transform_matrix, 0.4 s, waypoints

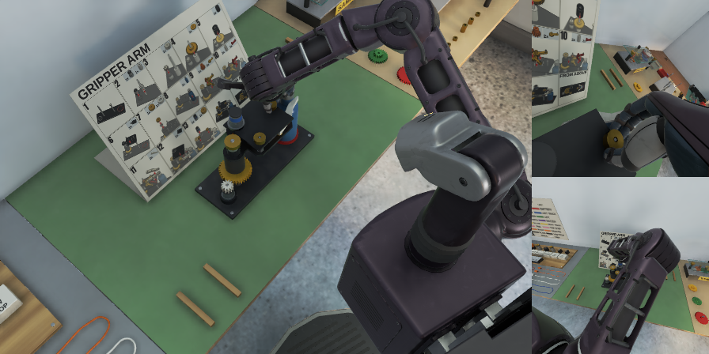R 541 -49 177, 0 0 -100, 66 -75 0, 20, tips 12 22 105, 20 54 106, 5 54 105, -8 35 47, -18 35 43. Base. Camera -76 314 1022, 46 -26 -85, -49 -87 0
matrix: 0.752 0.660 -0.001 0.541 0.660 -0.752 -0.003 -0.049 -0.003 0.002 -1.000 0.177; gripper: 0.020; thumb: 0.012 0.022 0.105; index: 0.020 0.054 0.106; middle: 0.005 0.054 0.105; ring: -0.008 0.035 0.047; little: -0.018 0.035 0.043
base: 0.000 0.000 0.000

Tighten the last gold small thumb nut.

matrix: 0.374 0.927 -0.007 0.542 0.927 -0.374 0.001 -0.047 -0.002 -0.007 -1.000 0.177; gripper: 0.029; thumb: 0.012 0.017 0.105; index: 0.021 0.059 0.106; middle: 0.005 0.058 0.105; ring: -0.008 0.034 0.048; little: -0.017 0.034 0.043
